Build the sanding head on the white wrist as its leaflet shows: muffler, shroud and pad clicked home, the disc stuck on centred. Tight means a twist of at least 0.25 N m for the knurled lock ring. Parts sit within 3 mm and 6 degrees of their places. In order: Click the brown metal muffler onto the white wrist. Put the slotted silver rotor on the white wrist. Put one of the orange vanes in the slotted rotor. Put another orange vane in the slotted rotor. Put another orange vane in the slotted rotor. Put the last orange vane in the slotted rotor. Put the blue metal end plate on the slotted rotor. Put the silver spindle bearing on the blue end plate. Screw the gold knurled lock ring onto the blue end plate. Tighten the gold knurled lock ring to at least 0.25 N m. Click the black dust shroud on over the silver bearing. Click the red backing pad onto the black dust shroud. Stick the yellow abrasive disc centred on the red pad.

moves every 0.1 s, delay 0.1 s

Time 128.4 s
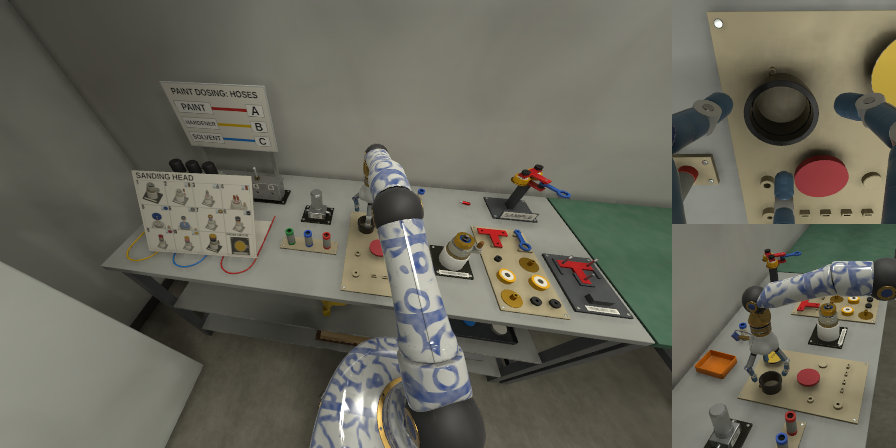C547 R526659408501600499579499439088t500448647i545525646m455526647e525578329 E509547

hold
R501501500
hold
Ri499500500m501499500
R500502499t500501499i498499500m502499500
R499507497500499499500t500505500i493496500m507496500
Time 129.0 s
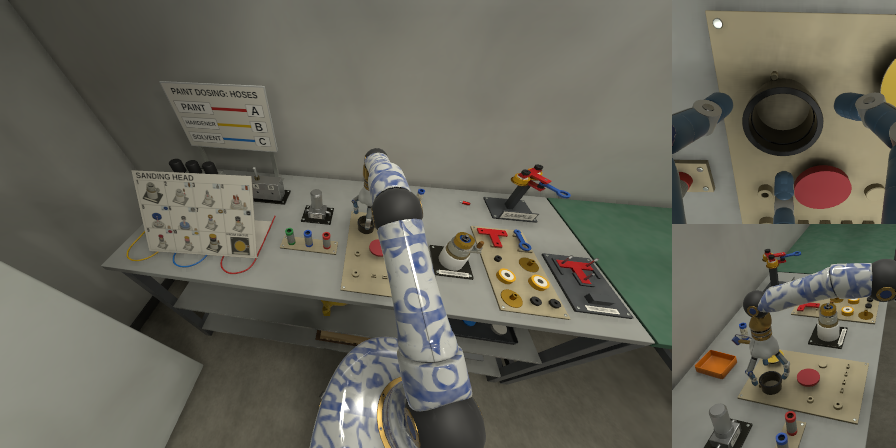C547 R526661408500600500580500440088t500448647i545525646m456526647e525579329 E509547

R499511497t500503500i498499500m501499500
R500512498
R500511499m498501500
R500508500
R500505500
